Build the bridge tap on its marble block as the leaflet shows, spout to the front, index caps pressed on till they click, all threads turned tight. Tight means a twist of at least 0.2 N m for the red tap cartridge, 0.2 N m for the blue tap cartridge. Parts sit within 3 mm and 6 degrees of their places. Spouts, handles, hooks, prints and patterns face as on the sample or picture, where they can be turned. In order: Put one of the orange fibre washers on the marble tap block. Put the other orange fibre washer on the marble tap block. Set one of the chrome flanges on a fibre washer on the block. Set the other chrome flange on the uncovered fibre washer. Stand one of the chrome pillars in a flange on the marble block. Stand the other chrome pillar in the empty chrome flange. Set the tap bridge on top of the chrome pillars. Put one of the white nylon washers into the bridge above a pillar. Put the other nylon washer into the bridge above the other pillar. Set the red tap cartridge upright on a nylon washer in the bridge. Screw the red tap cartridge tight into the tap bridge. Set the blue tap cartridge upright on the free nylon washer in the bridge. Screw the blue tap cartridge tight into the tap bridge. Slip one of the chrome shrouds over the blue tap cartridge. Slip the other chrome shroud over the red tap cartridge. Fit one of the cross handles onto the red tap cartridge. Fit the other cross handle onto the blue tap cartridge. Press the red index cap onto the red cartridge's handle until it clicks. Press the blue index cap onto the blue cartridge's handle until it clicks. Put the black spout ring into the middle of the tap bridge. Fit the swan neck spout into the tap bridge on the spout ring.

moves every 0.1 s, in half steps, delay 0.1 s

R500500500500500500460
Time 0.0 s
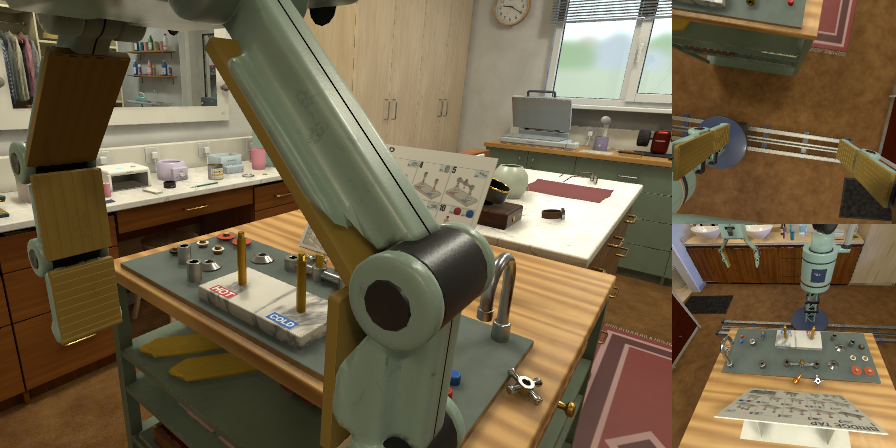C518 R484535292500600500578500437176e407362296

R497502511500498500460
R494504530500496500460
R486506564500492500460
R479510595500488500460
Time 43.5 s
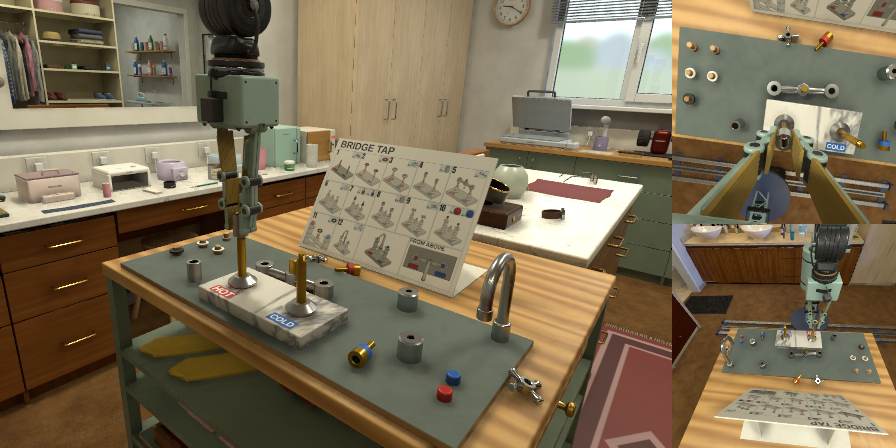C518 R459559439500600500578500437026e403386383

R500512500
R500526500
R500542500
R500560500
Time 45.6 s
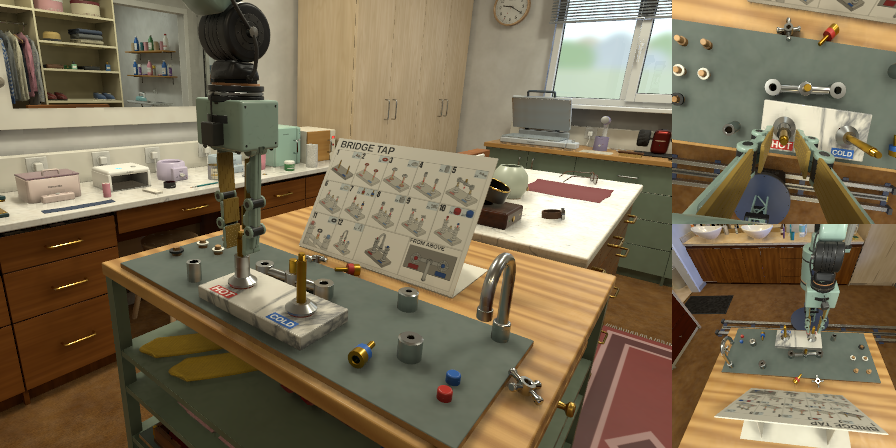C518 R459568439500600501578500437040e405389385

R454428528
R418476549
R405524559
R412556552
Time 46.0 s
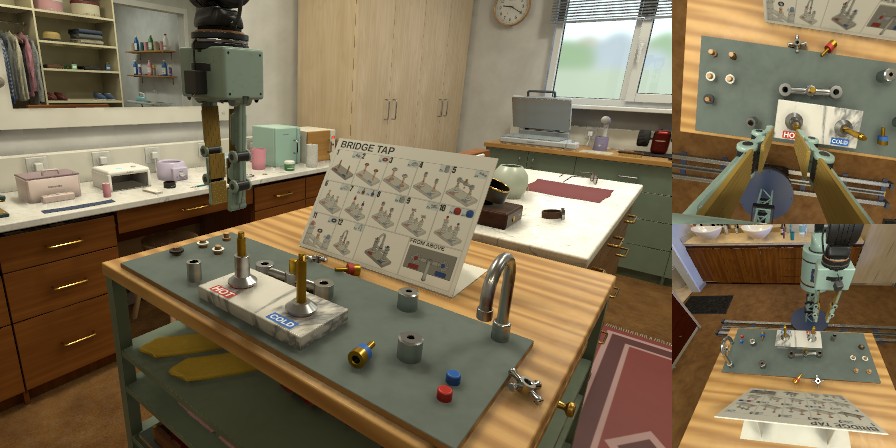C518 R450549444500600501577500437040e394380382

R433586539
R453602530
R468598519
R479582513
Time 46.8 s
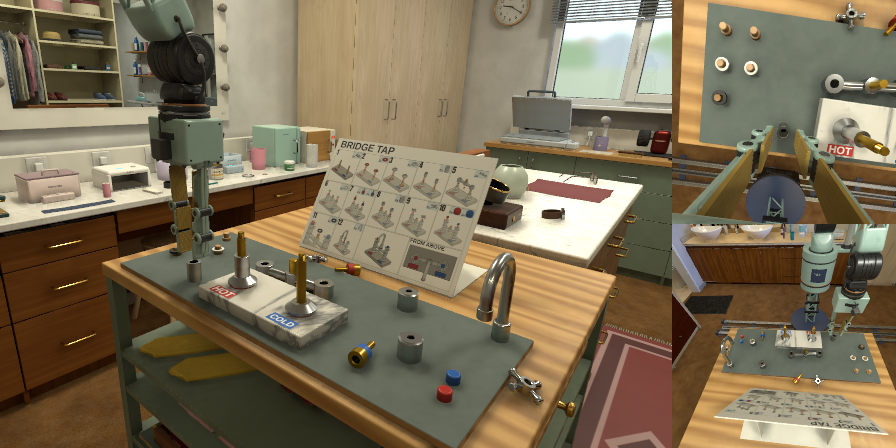C518 R432577455500600499578500437040e393395402

hold
hold
R501510501
R500522503
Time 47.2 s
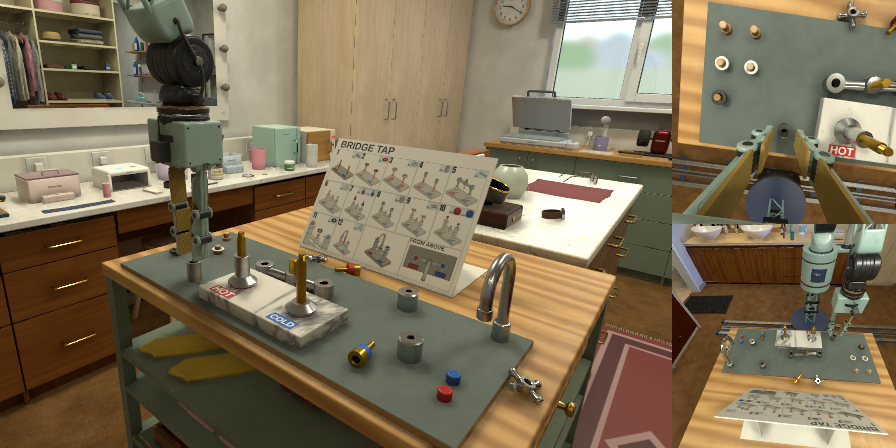C518 R431578454500600500578500437040e394395402

R499536501500500500503
R500540500
R500536500500500500503
R500526500
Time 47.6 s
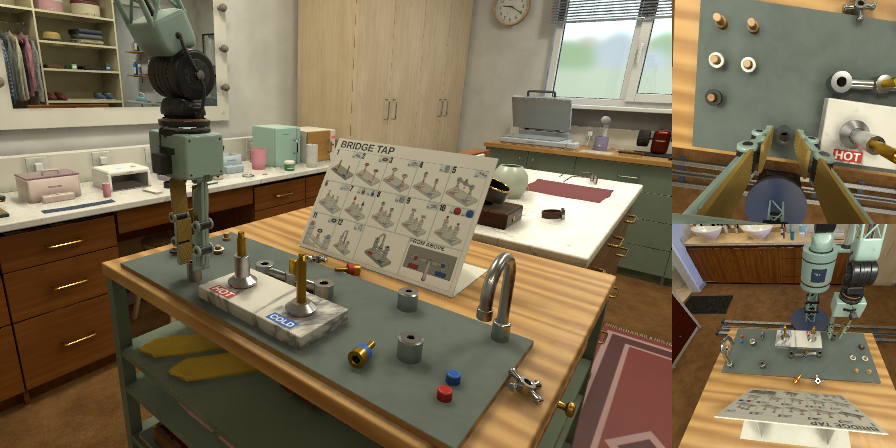C518 R431584455500600500578500437041e396399405

R500516500
R500508500
hold
R500502500
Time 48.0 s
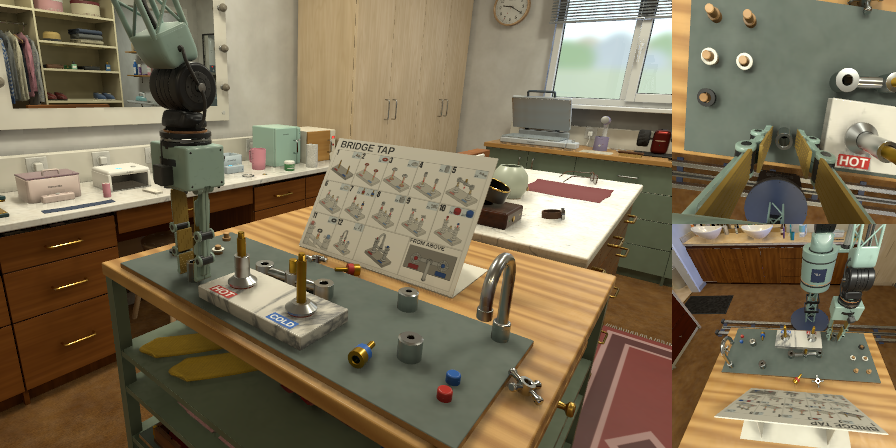C518 R431588455500600500578500437043e397402406

R500500500500500500473
hold
hold
hold
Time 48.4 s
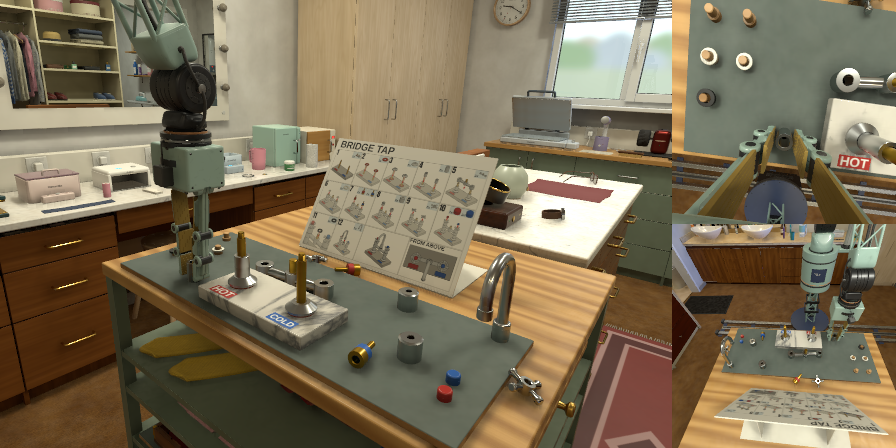C518 R431589455500600500578500437028e397402407

hold
hold
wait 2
R500482500
R503462497
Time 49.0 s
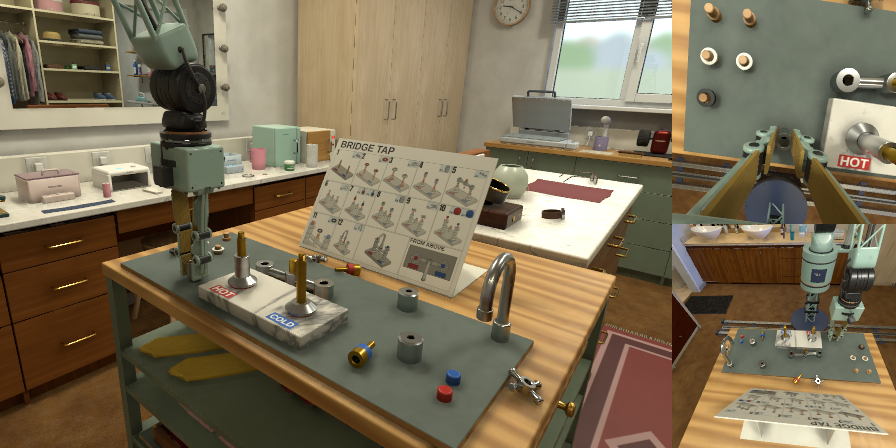C518 R431589455500600500578500437027e397402407

R514430488
R529408481
R544398468
R557404460
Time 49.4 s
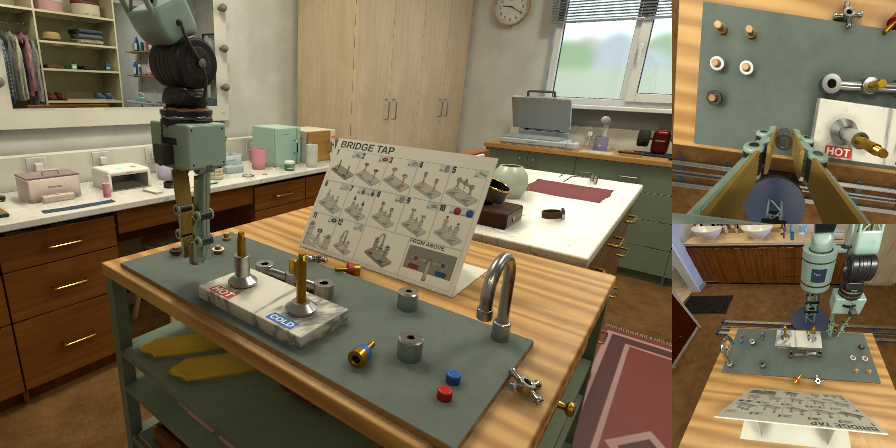C518 R434576453500600501578500437027e395393399

R569416453
R579426445
R589446438
R593466434
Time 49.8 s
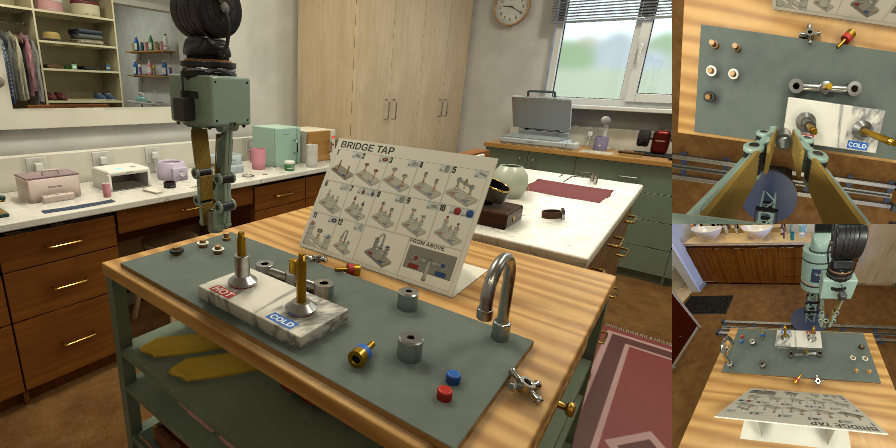C518 R448557443499600501578501437027e397383385

R597482432
R597494429
R600500429
R596502431
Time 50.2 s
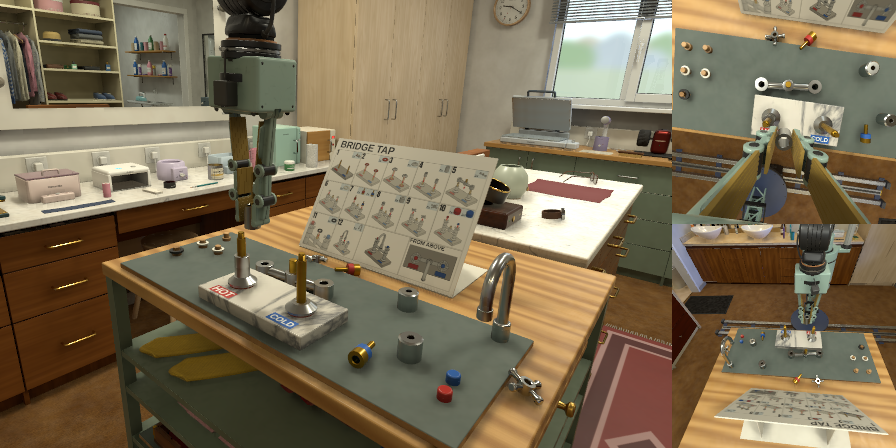C518 R468552429498600501578502437027e407383375

R583504441
R565510454
R537516475
R514520491
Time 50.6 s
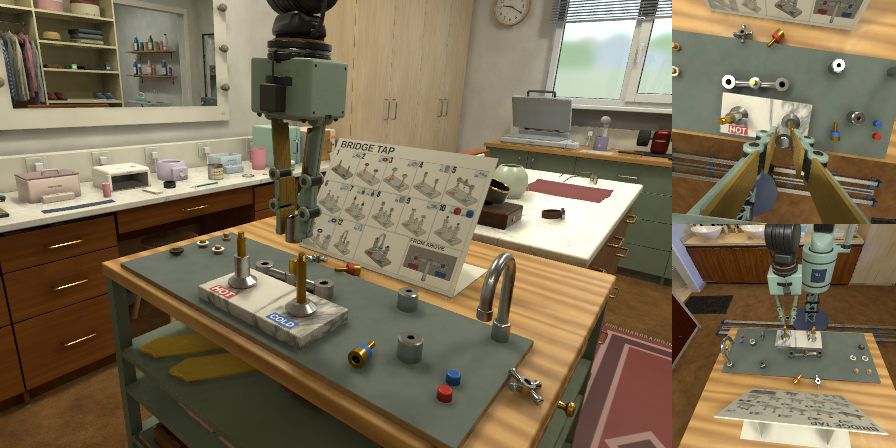C518 R486553416498600501577502437027e417387367

R503516500
hold
hold
hold
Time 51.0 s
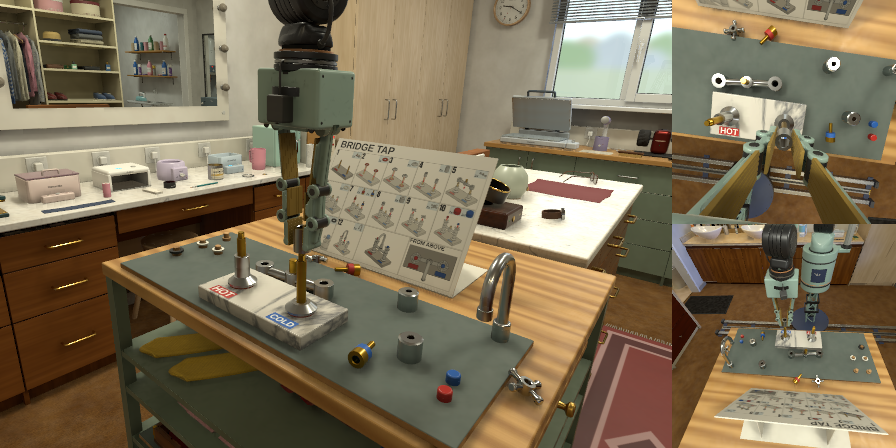C518 R488556415500600500578500437027e419389368

R499508499
R499518499
R500520500
R500514500
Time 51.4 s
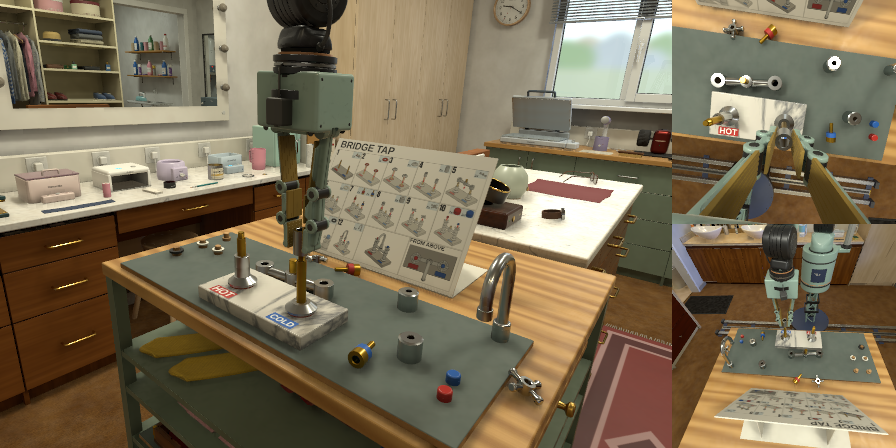C518 R488558415500600500578500437027e420390368

R499510499
R500512500
R500526500
R500542500
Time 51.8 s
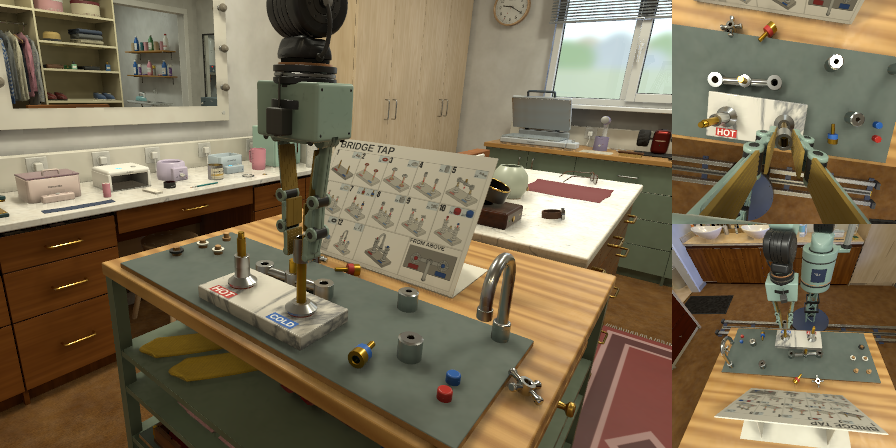C518 R488560415500600500578500437027e421391369

R500560500
R500566500
R500558500
R500540500
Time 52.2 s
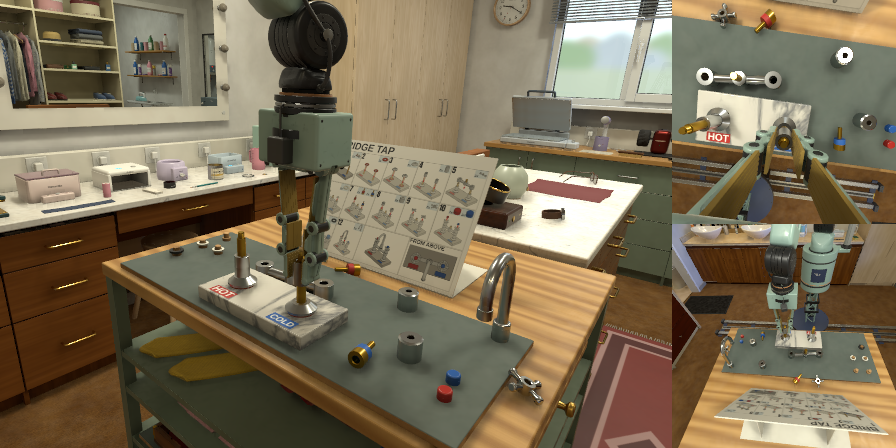C518 R488572415499600500578501437027e425398372

R500520500
R500510500500500497513
R500504500
R499500501500500500500
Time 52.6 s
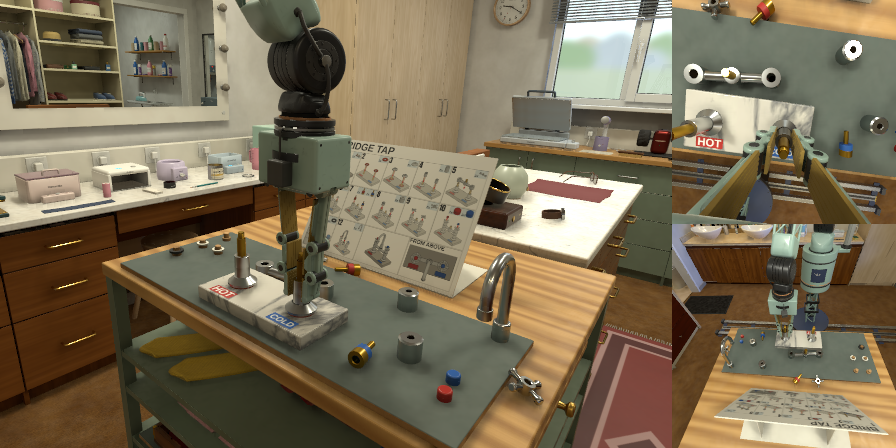C518 R488578415500600500578500437028e428401374

R500500500
hold
hold
hold
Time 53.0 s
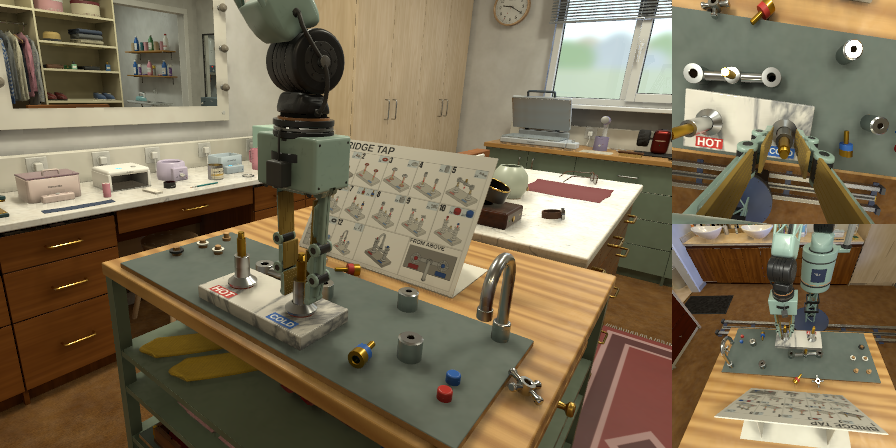C518 R488578415500600500578500437040e428401374

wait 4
R500498500
R500482500
R500460500
R500426500
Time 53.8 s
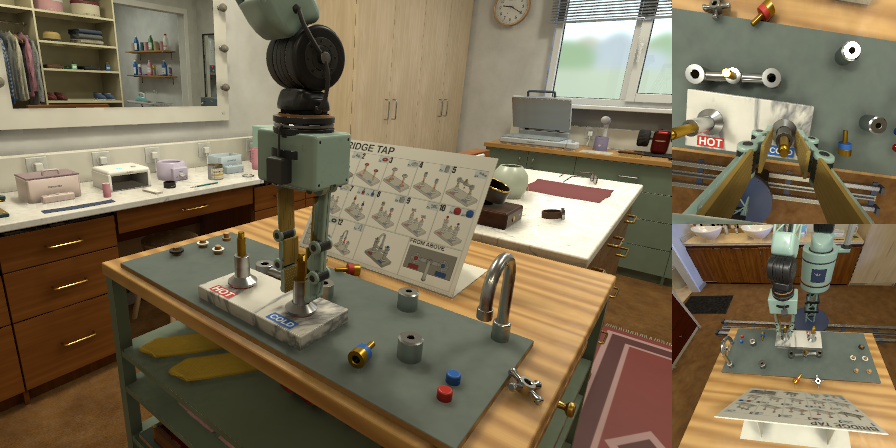C518 R488576415500600500578500437040e427400373

R500400500
R501380501
R499382504499504501490
R496414518499522501500
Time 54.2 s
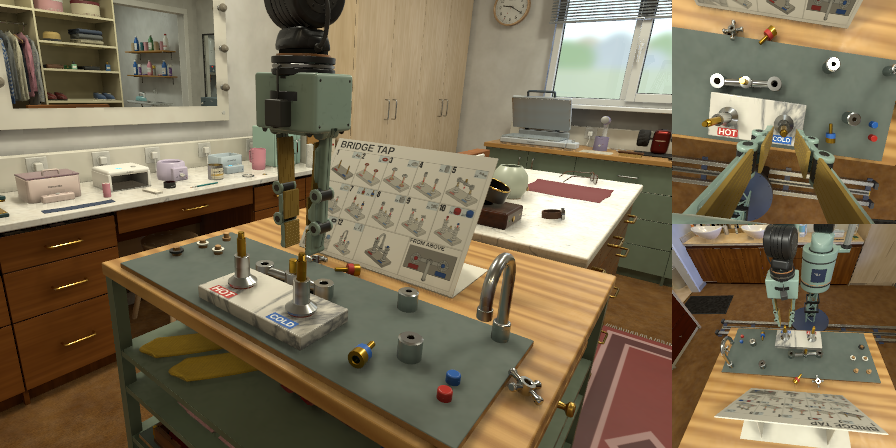C518 R488554415501600500577500437040e419389368

R492452534499538501500
R493494545499548501500
R491522544499552501500
R493536545501552501500
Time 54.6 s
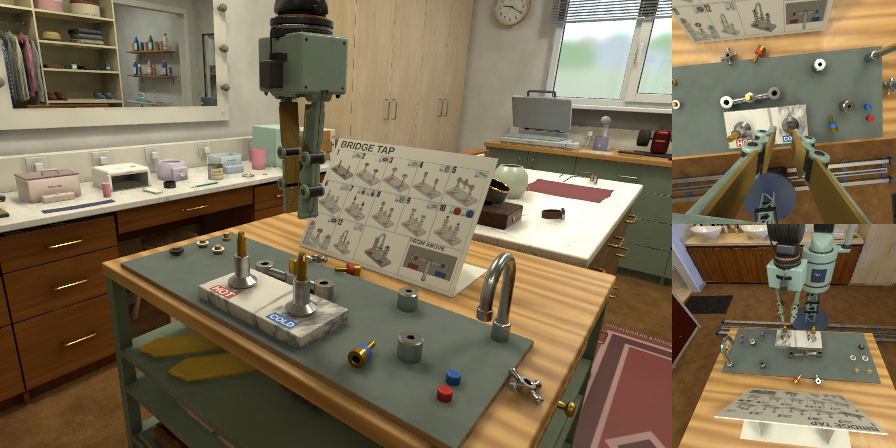C518 R487546422500600500556499417030e413384368

R493538545501550501500
R491538544500550500500
R493540545501550499500
R491540544501550499500
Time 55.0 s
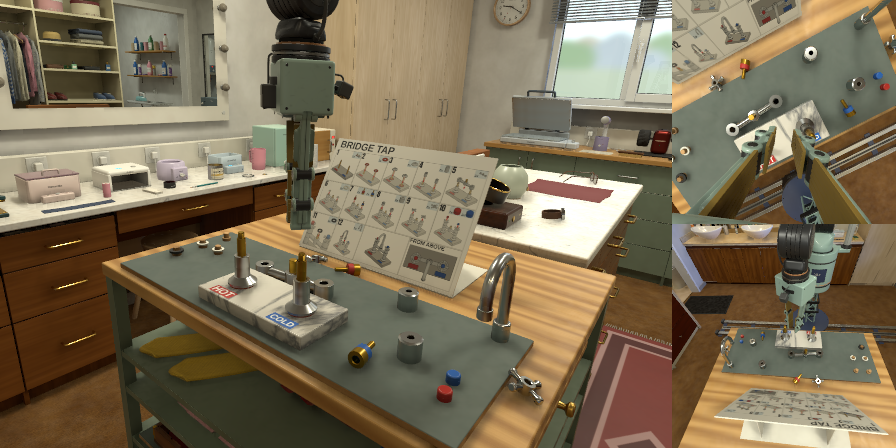C518 R485554432500600499522499402030e415391376

R491538544501552499500
R493538545503552500500
R491538544503550500500
R493540543501550499500
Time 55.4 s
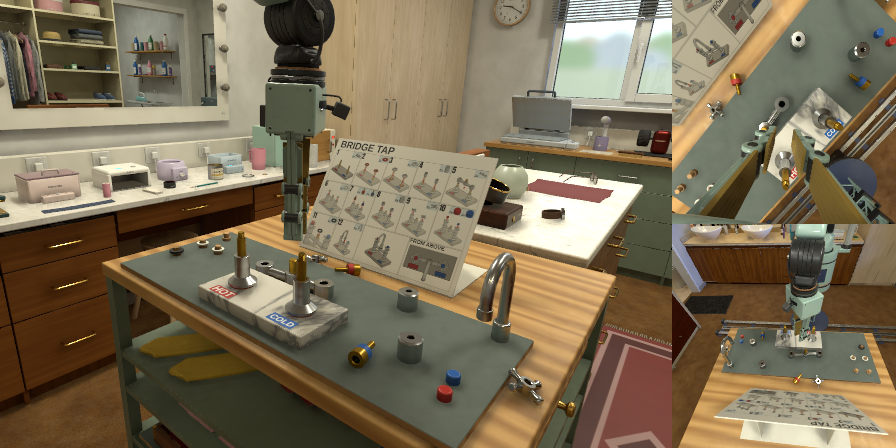C518 R483562441499600499483499401030e417398383

R493542543501548499500
R493538537501542499500
R494534530501534499500
R496528521504524498500
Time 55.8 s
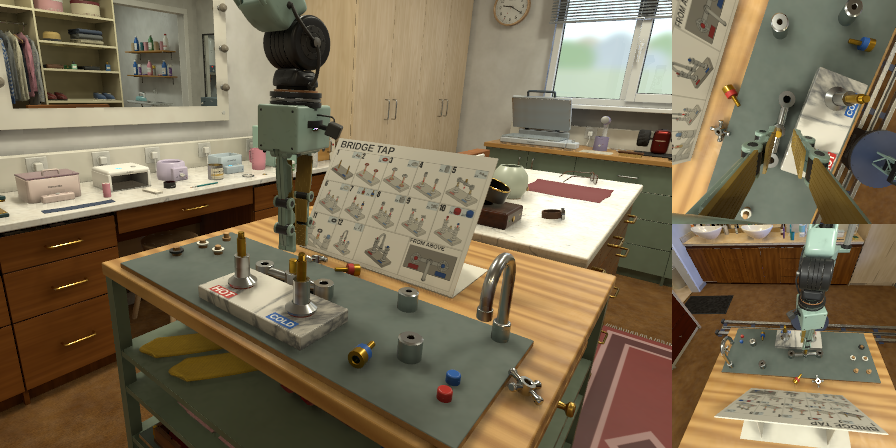C518 R482570450499600499452499412030e418405391

R497522511503514500500
R499512504
hold
R500500500501500499500
